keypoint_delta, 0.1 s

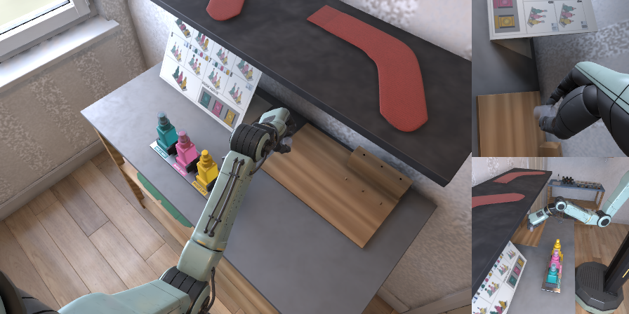R 133 750 547, 53 84 7, 3 -11 99, 11, tips 20 36 148, 21 78 150, 9 54 76, -13 51 68. Base. Camera 888, -1 83 55, 100 1 0

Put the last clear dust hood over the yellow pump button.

R452483484499499520496502499t501507498i501493498m500500500r500500500 B500500500
